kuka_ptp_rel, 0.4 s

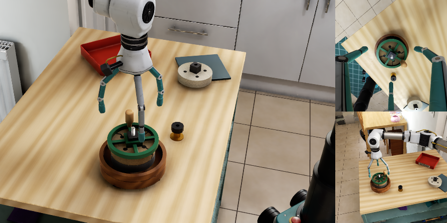R joints 81 34 -75 63 -102 95 -43, 665 -208 176, -1 0 -100, -33 -94 0, 155, tips 0 -84 199, 73 42 200, -72 42 200. Torso joints 432. Base. Camera 1165 629 932, -46 -65 -60, -83 55 4

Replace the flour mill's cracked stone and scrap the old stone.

PTP_REL {A1 -0.01, A2 -0.02, A3 0.01, A4 -0.05, A5 -0.01, A6 0.00, A7 -0.03}
GRIP(156.2)
